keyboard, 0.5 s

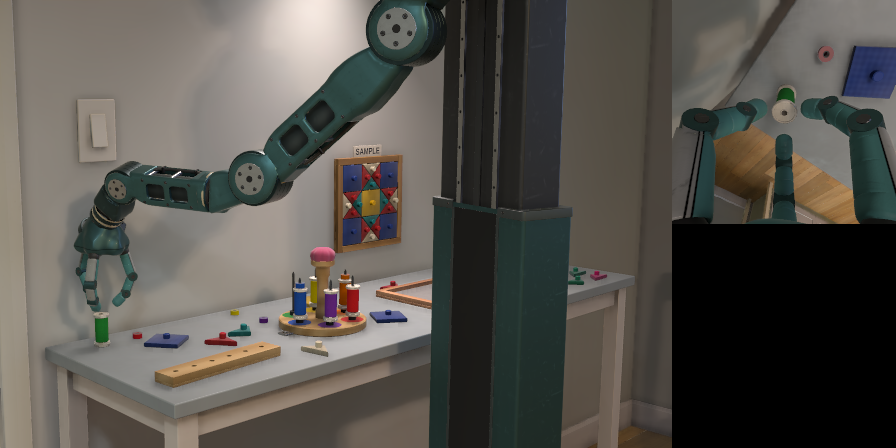R -438 392 1660, -5 100 5, 80 7 -60, 38, tips 0 -27 153, 24 14 152, -23 14 153. Base. Camera 481, 0 15 99, 100 -1 0

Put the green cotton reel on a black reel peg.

> a2 f9 s1
